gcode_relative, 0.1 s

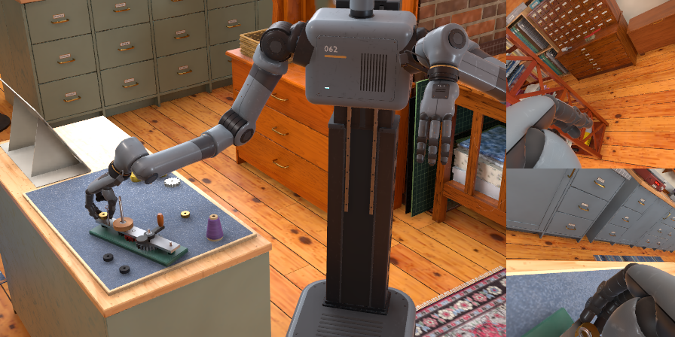R 415 -668 70, 1 1 -100, 2 -100 -1, 21, tips 16 28 123, 25 66 124, 6 65 124, -13 40 65. L 565 218 442, 0 1 -100, -100 1 0, 96, tips 17 13 122, 29 -106 123, 6 -107 125, -18 -107 121. Base. Camera 1977 252 1094, -85 -26 -45, -27 96 -3

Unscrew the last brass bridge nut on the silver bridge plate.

T1 G91 G1 X0.0 Y0.0 Z0.0 A0.0 B0.0 C0.0 S4.6
T1 M100 (middle) 0.0 -1.8 -0.6
T1 M100 (ring) 0.1 -0.4 -1.3
